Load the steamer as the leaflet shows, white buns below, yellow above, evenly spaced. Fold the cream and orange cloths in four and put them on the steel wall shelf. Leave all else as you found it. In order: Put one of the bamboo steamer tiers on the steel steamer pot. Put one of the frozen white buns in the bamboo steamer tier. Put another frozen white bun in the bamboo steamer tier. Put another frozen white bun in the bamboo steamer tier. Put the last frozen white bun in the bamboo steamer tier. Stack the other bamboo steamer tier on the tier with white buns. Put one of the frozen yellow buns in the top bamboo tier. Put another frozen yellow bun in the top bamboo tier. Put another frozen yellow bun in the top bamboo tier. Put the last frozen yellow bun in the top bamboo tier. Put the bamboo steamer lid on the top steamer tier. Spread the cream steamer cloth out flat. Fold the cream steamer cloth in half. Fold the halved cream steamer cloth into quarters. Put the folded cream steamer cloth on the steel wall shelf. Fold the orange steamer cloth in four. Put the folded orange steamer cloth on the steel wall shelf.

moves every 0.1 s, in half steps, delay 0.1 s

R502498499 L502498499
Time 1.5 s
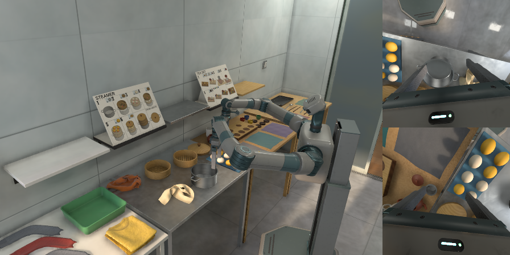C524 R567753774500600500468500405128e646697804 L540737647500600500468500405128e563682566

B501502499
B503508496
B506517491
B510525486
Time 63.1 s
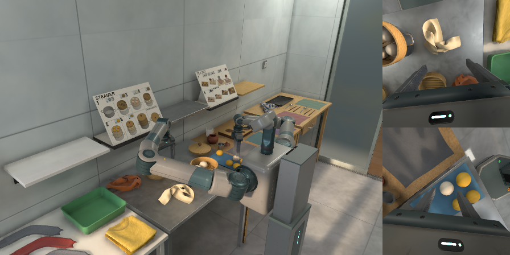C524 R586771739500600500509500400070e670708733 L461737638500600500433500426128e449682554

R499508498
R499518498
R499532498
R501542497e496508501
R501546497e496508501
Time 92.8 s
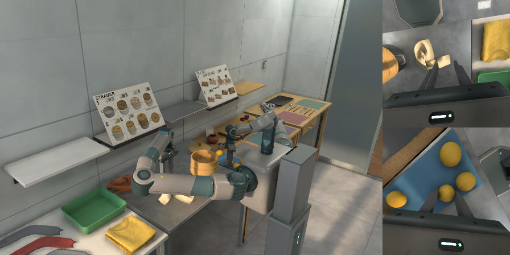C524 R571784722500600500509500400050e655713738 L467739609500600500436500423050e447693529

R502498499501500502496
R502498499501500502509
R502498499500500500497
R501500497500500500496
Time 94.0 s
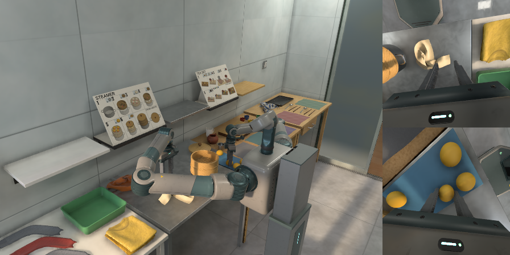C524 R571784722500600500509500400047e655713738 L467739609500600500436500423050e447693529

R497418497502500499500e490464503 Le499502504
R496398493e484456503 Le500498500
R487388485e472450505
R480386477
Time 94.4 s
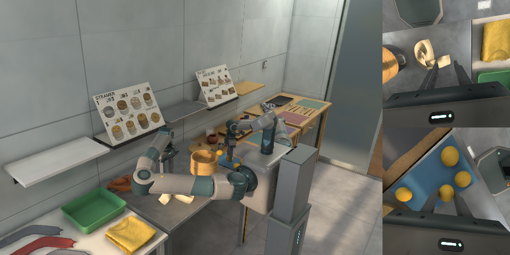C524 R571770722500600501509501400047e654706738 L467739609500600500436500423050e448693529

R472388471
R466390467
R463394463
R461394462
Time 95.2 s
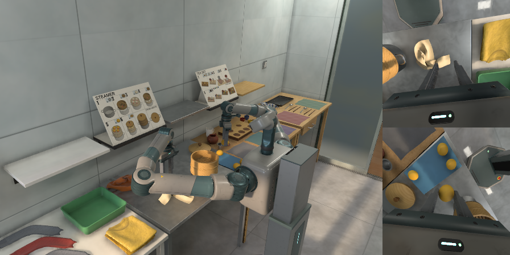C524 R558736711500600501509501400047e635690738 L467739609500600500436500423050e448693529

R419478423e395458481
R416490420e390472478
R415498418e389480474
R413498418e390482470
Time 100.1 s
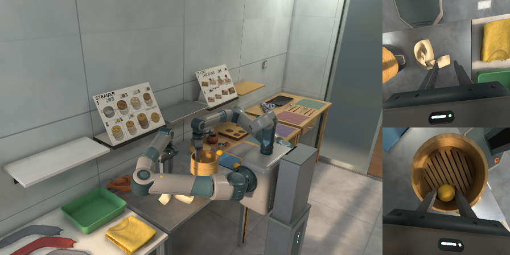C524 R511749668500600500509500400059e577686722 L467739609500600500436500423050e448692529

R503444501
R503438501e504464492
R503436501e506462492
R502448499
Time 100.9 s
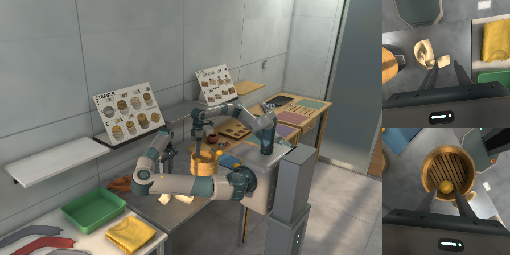C524 R511734668500600500509500400059e578676719 L467739609500600500436500423050e448692529

R502498499
hold
hold
hold
R521490512501500502510
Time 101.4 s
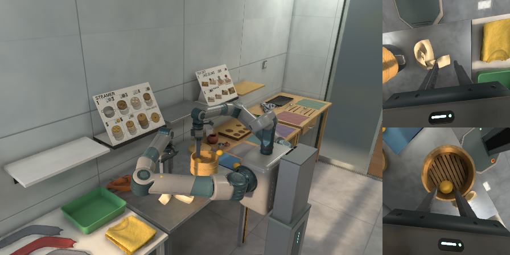C524 R511734668500600500509500400059e578676719 L467739609500600500436500423050e448692529

R542482527
R569478545
R588480558
R599488567
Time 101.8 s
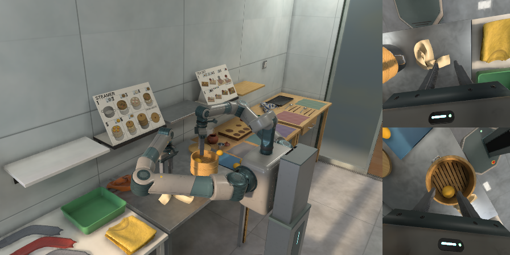C524 R519731673499600500509500400069e584676723 L467739609500600500436500423050e448692529

R603492568e609508547
R605496567
R605498567
R606498569
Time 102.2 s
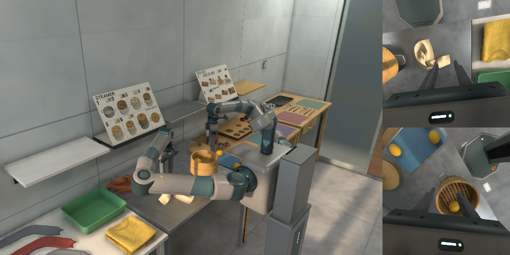C524 R538730687499600500509500400069e609678733 L467739609500600500436500423050e448692529

R604500570
R604500570
R603500568e620524515
R605500567e622524508
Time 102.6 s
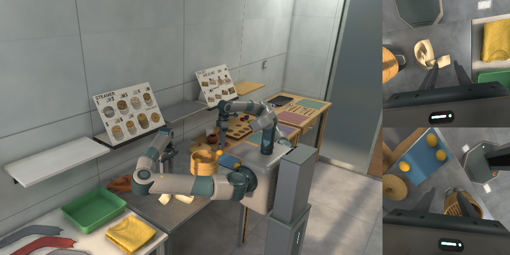C524 R557730699499600500509500400069e631682737 L467739609500600500436500423050e448692529

R603502566e620528502
R600516565e616536497
R596530564
R590552558
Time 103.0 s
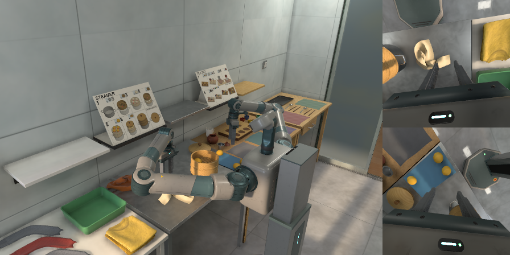C524 R572732709499600500509500400069e647686737 L467739609500600500436500423050e448693529

R582570554
R576582547
R571588547
R566590542
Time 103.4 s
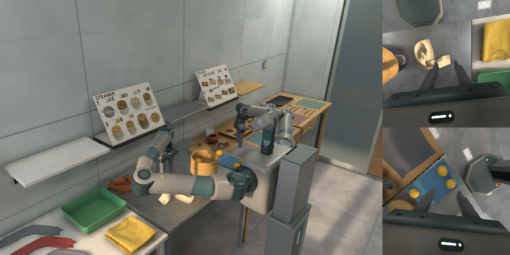C524 R586744719499600500509500400069e666696734 L467739609500600500436500423050e448692529

R563592539
R547592529
R533588519
R518574509
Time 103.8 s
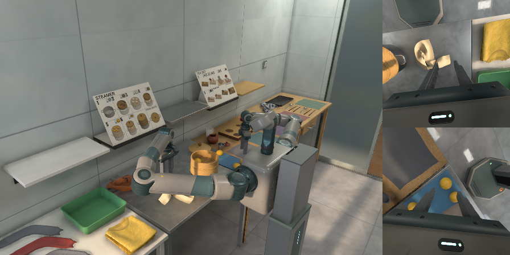C524 R597763726500600500509500400069e681705729 L467739609500600500436500423050e448692529

R508556504
R502532499
hold
R501502497
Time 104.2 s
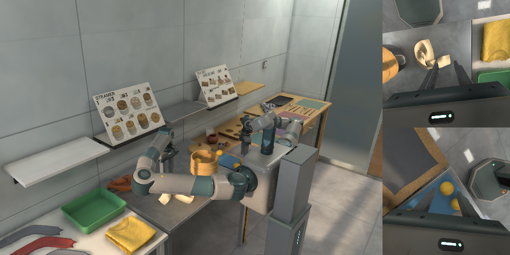C524 R598770726500600500509500400069e683707728 L467739609500600500436500423050e448692529

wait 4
R499498498
R497498497
hold
hold
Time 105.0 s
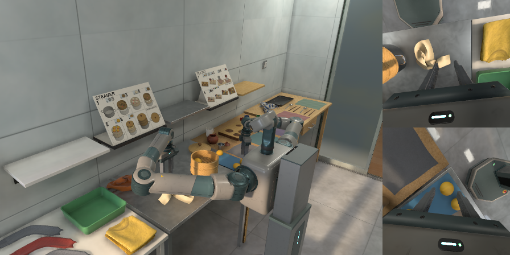C524 R597771726500600500509500400069e683707728 L467739609500600500436500423050e448692529

hold
R501506497
R501518497
R501532497
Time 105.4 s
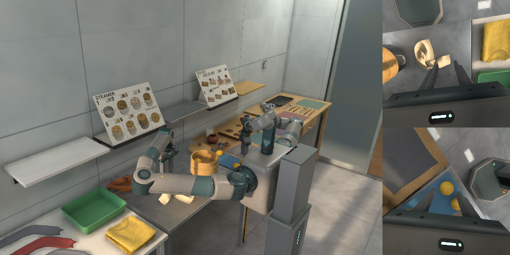C524 R597771726500600500509500400069e682707728 L467739609500600500436500423050e448692529

R501542497
R501546497e495506504
R501546497e495504504
R500536500
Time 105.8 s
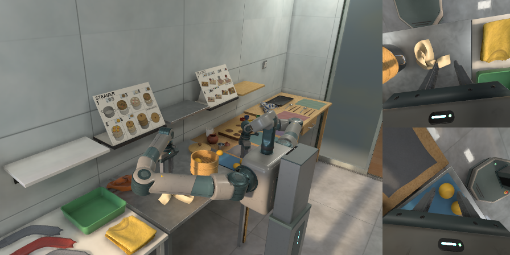C524 R597780726500600500509500400069e682708728 L467739609500600500436500423050e448692529

R501526497
R499514498
R501506497
hold
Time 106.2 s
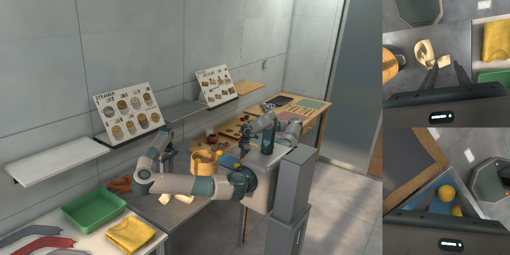C524 R597784726500600500509500400069e682709728 L467739609500600500436500423050e448693529

hold
R501498497500500500497
R499498498500500500496
hold
R500498500500500500497
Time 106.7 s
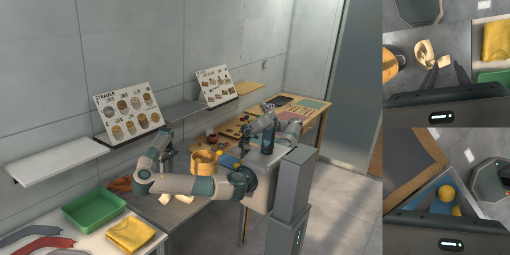C524 R597784726500600500509500400065e682709728 L467739609500600500436500423050e448693529

hold
R501498497500500500497
hold
R501498497500500500497
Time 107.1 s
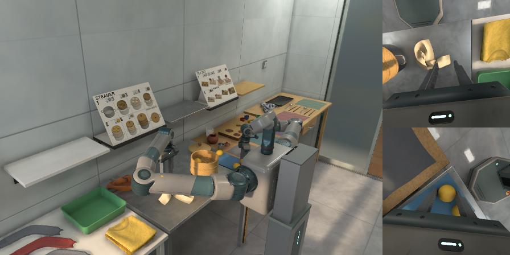C524 R597784726500600500509500400059e682709728 L467739609500600500436500423050e448693529

hold
R502498499500500500497
hold
R501498497500500500497
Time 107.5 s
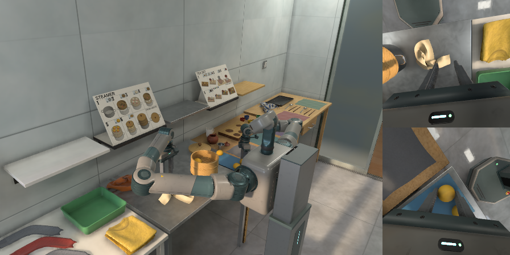C524 R597784726500600500509500400054e682709728 L467739609500600500436500423050e448693529

hold
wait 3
R499498498500500500497
R499498498500500500496
R499498498502500499509
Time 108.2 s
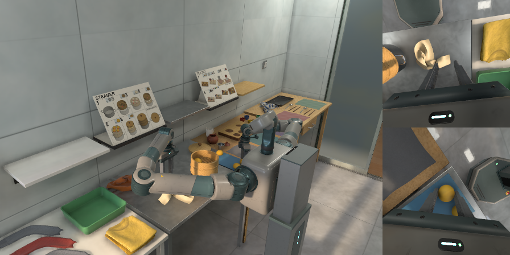C524 R597784726500600500509500400050e682709728 L467739609500600500436500423050e448693529

R501498497502500499497
R501498497500500500496
R502498499500500500509
R500498500500500500497
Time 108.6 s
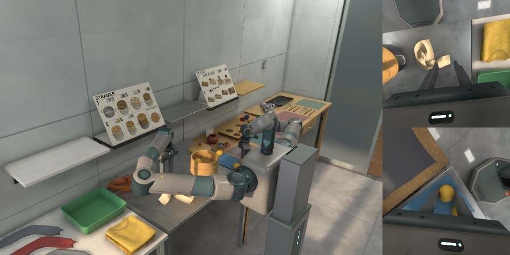C524 R597784726500600500509500400048e682709728 L467739609500600500436500423050e448693529

hold
hold
R501498497500500500496
R501498497500500500509
R501498497500500500497
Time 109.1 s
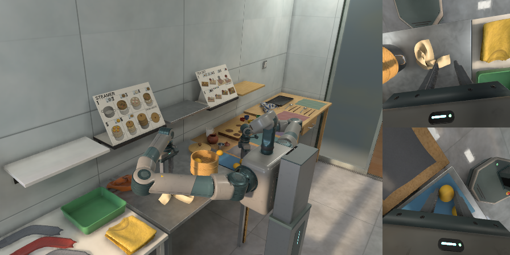C524 R597784726500600500509500400046e682709728 L467739609500600500436500423050e448693529

R501498497500500500490
R501498497500500500497
R501494497
R502488499500500500503
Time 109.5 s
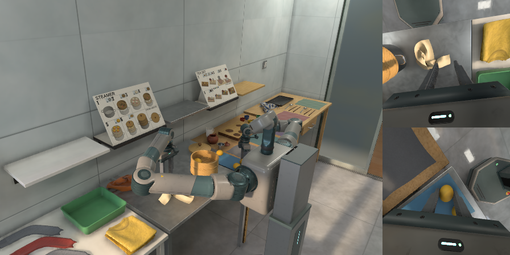C524 R597784726500600500509500400043e682709728 L467739609500600500436500423050e448693529

R500488500
hold
R499496498500500500497
hold
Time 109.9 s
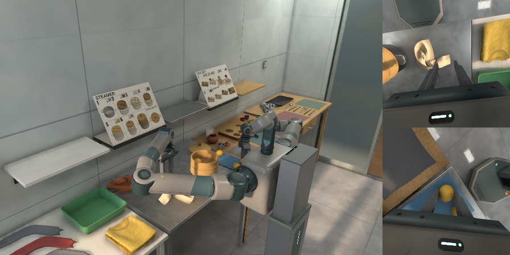C524 R597782726500600500509500400047e682709728 L467739609500600500436500423050e448693529

R501490497500500500509
R501472497500500500509
R499446498
R497418497
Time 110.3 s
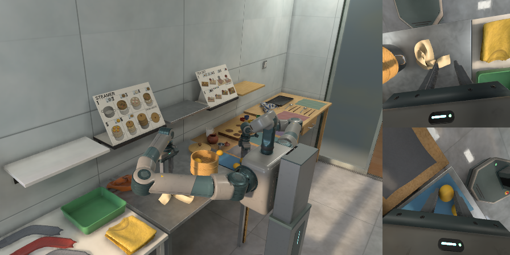C524 R597780726500600500509500400046e682709728 L467739609500600500436500423050e448693529

R493402492
R487394485
R478394478
R470396472
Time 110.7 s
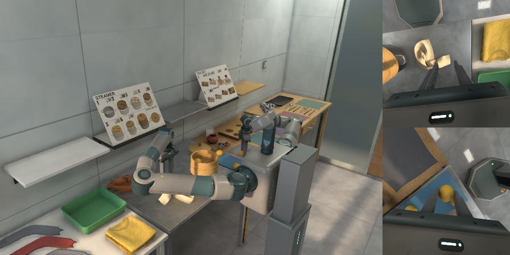C524 R596763725500600500509500400046e681705729 L467739609500600500436500423050e448693529

R466398467e446460521
R464400465e441456521
R461402462e439452519
R457408457
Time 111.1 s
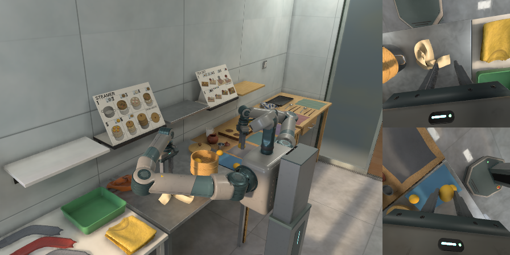C524 R589746720500600500509500400046e672699732 L467739609500600500436500423050e448692529

R449418451500500500500
R440434441
R429454434
R425474427
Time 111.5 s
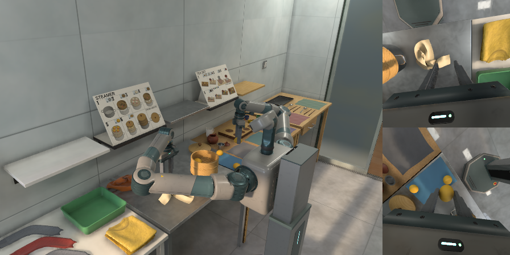C524 R580732711500600500508500400046e659690735 L467739609500600500436500423050e448693529

R420488427e393462507
R420494425
R420498425
R419498423
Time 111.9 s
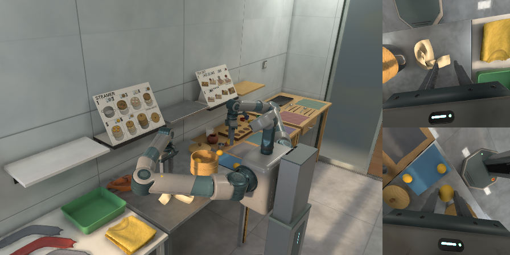C524 R566730698501600500509500400046e640683737 L467739609500600500436500423050e448692529

R420500425
R420498425
R420500425e390476476
R420498425
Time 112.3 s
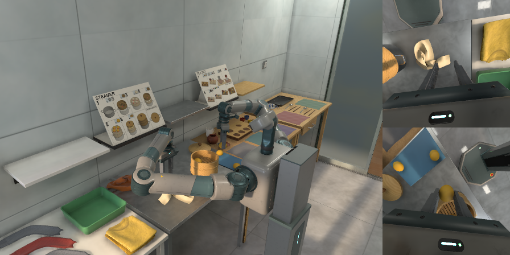C524 R551730686501600500509500400046e620679735 L467739609500600500436500423050e448692529

R422500426
R431506434
R443514447
R466524467
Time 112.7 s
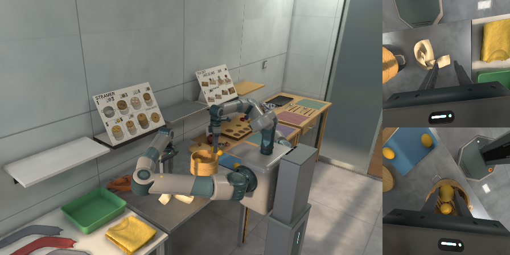C524 R536731672501600500509500400046e598675729 L466739609500600500436500423050e448692529

R484528482
hold
hold
hold
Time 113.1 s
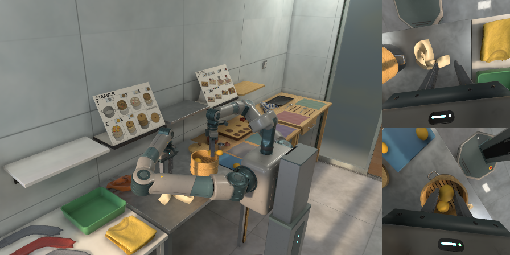C524 R534735670500600500509500400046e595676728 L467739609500600500436500423050e448692529

hold
hold
hold
R505500503
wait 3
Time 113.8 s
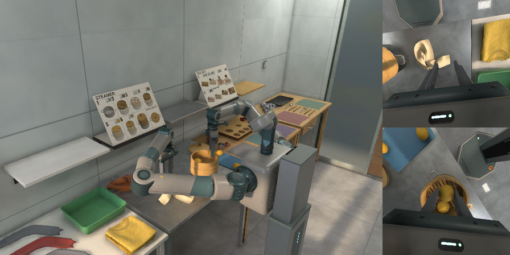C524 R534735670500600500509500400046e595677728 L467739609500600500436500423050e448692529

hold
R504508499
R504518499
R502530499
R502538499
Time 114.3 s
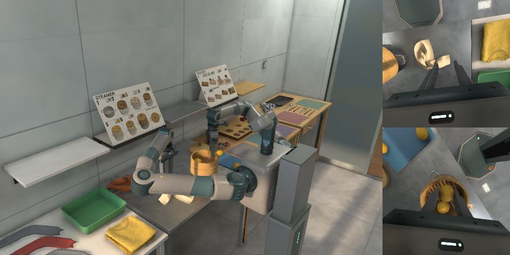C524 R534736670500600500509500400046e595678728 L467739609500600500436500423050e448692529

R502542499
R502544499
R504542501e497524505
R503536501e499518504
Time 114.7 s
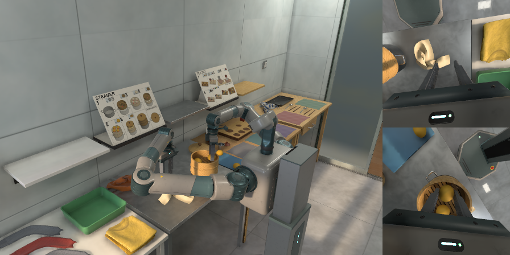C524 R534744670500600500509500400046e594682729 L467739609500600500436500423050e448692529

R502530499501500502500
R502522499
hold
hold
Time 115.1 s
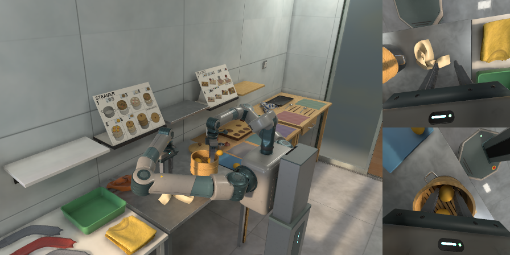C524 R534750670500600500509500400046e594685730 L467739609500600500436500423050e448692529

hold
R504500499500500500514
hold
hold
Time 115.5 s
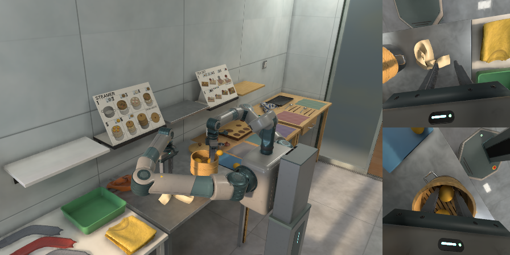C524 R534750670500600500509500400057e594685730 L467739609500600500436500423050e448692529

hold
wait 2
R502486499
R502472499
R502456499
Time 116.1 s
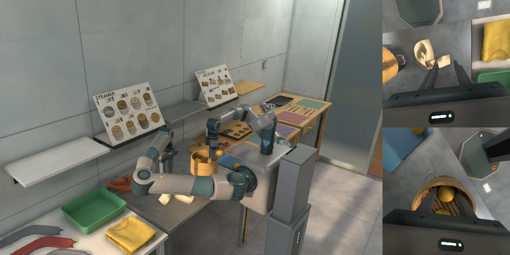C524 R534749670500600500509500400060e594685730 L467739609500600500436500423050e448692529

R502444499
R503438501
R503436501
R502448499
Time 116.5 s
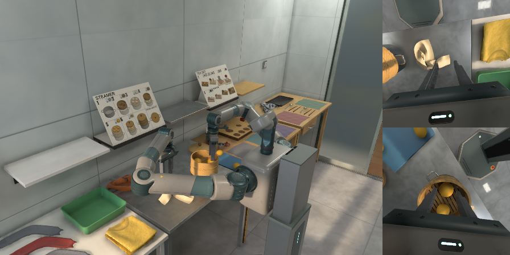C524 R534740670499600500509500400060e595680729 L467739609500600500436500423050e448692529

R502462499
R502478499
hold
hold
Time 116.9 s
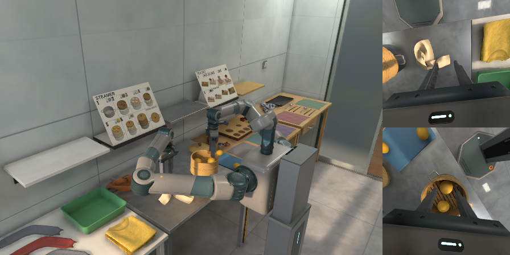C524 R534734670500600500509500400060e596676728 L467739609500600500436500423050e448692529

hold
R520488510500500500510
R535478525500502500500
R546476534500510500500
R544484534500520500500
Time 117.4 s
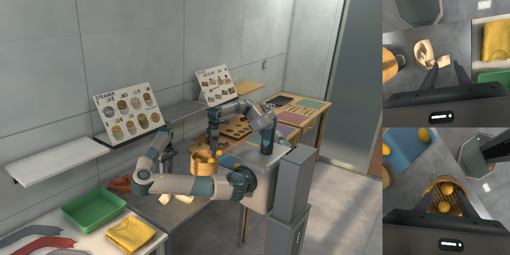C524 R536732672500600500508500400070e599675729 L466739609500600500436500423050e448692529

R539492532500532500500
R536496526500538500500
R536496526500540500500e547492508
R536496526500540500500
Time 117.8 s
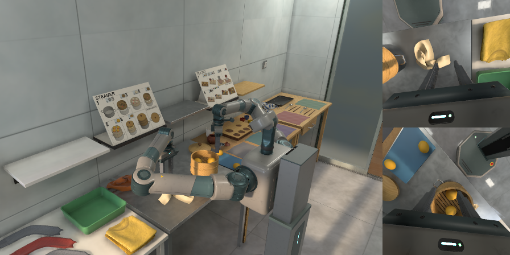C524 R543730678499600500492500400070e608675732 L467739609500600500436500423050e448692529

R536498528500540500500
R539500530499542498500
R539498532500542500500
R539498532500542500500
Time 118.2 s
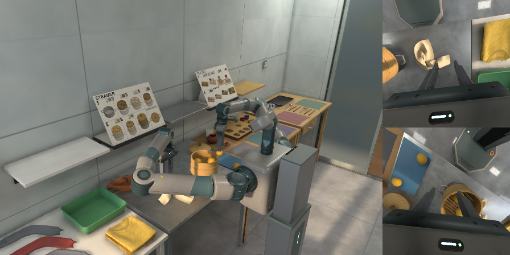C524 R549730683500600500468500405070e617674733 L467739609500600500436500423050e448693529

R539498532500540500500
R541498529499540498500
R541498529500540500500
R539498530500540500500
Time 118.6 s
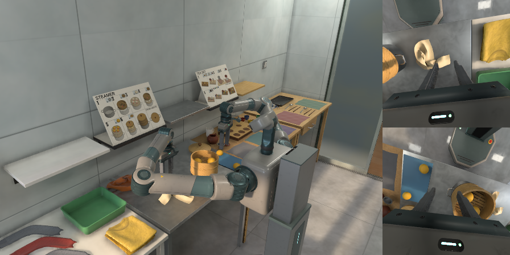C524 R556730688500600500445500416070e626675734 L467739609500600500436500423050e448693529

R539500532500542500500
R539500532500542500500
R539504530500540500500
R536506526500540500500e546504498
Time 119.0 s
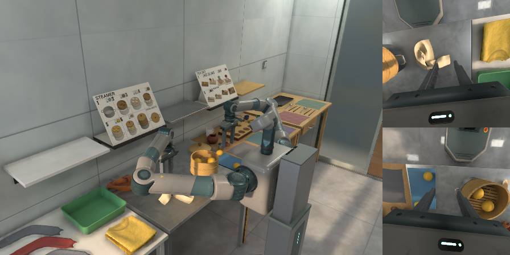C524 R563730694500600500426499433070e636676735 L467739609500600500436500423050e448693529

R533510525499540498500
R534514527499542498500
R542534533500540500500
R553556542502540499500
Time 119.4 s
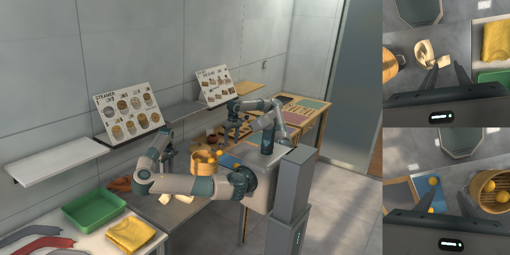C524 R569733699500600499410500456070e647678735 L467739609500600500436500423050e448693529

R556580543502538499500
R553594542500536500500
R545604536500536500500
R542604533500534500500
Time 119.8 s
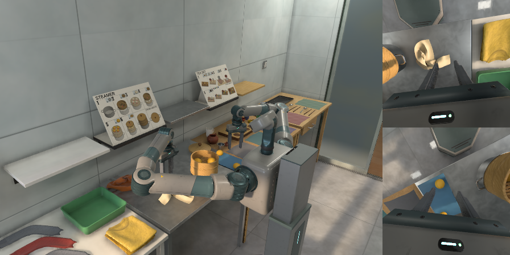C524 R578747707500600500402500478070e659689735 L467739609500600500436500423050e448693529

R531600524502524499500e539548498
R522592516e525536498
R511576507
R504558501
